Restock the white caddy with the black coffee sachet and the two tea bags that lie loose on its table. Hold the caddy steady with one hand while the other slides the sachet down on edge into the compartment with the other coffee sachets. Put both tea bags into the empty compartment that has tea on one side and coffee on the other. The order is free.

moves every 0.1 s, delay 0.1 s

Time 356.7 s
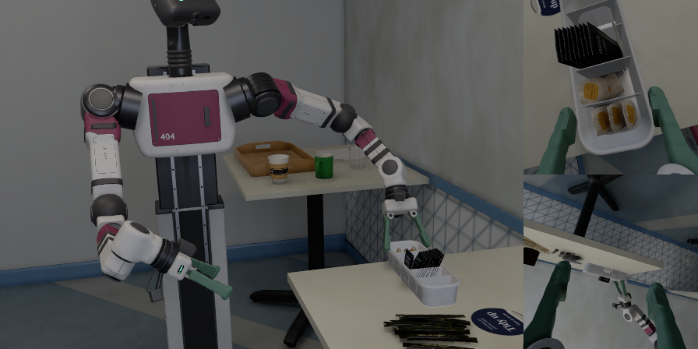C514 R468629543579557522473500596100e400600585 L587641607507584446401500488094e556565680

L510502494499494500500
L508502495499495500500
hold
hold
hold
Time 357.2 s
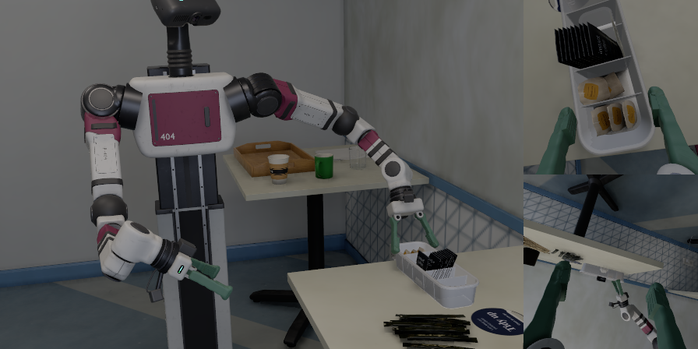C514 R468629543579557522473500596100e400600585 L591641604512584447402500479094e557566677

L501502499500500500510
hold
hold
hold
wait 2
L498496504
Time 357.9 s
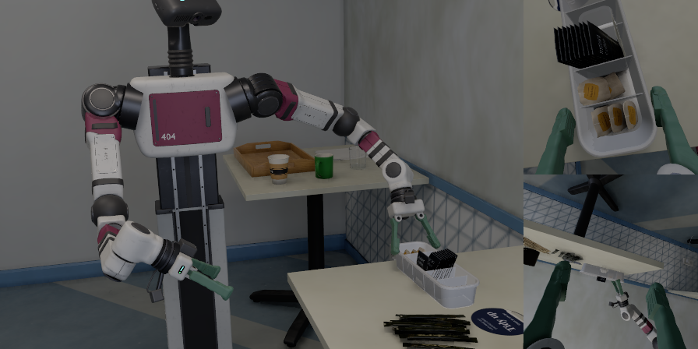C514 R469630543579557522473500596100e400600585 L591642604511584447402500479100e557567677

L497492511
L498482511501502500500
L500469504503506500500
L500464494505510501500
L500466485506513501500
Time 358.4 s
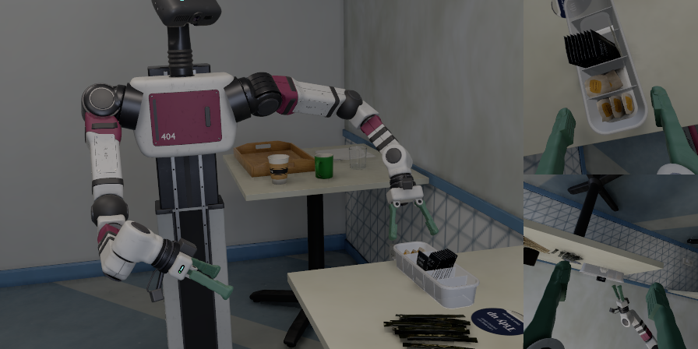C514 R469629543579557522472500596100e401600585 L590632607508586449401501485100e559555679

L501470481507515500500
L503474482507515500500
L503478486506512501500
L502482490505509500500
L501488494503506500500
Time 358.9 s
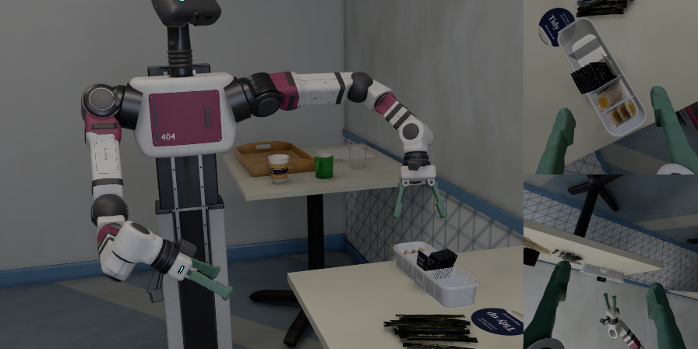C514 R469630543579557522473500596100e400600585 L591617598496591460401500510100e565541668

hold
hold
L500500500
hold
hold
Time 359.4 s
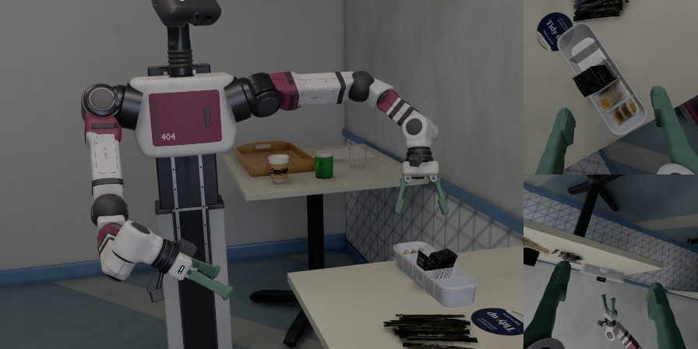C514 R469629543579557522473500596100e400600585 L591615597494592461401500514100e566540665

hold
hold
hold
hold
hold
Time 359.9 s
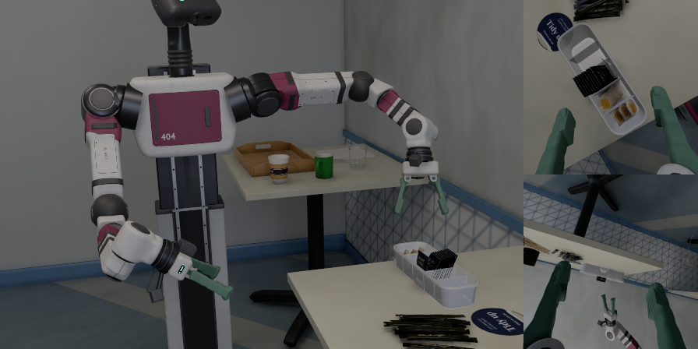C514 R469629543579557522473500596100e401600585 L591615597494592461401500514100e566540665

done
